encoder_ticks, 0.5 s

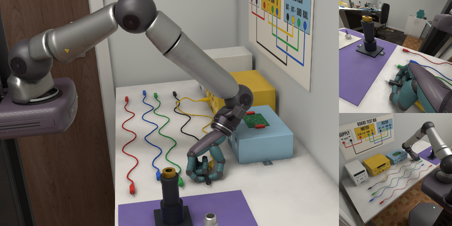R joints 25 69 20 71 134 -85 18, 493 -236 -5, 1 -42 -91, -100 -2 0, 1, tips 18 34 105, 19 57 107, 7 43 71, -10 40 63, -21 40 56. Torso joints 685. Base. Camera 343 -1234 608, 6 92 -38, 99 -10 -7
2335,2832,2270,2850,3574,1083,2248,1,18,34,105,19,57,107,7,43,71,-10,40,63,-21,40,56,685,0,0,2048

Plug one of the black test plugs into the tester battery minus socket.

2307,2694,2267,3037,3474,1176,2279,0,18,37,104,20,53,106,6,43,66,-10,41,58,-21,41,52,685,0,0,2048
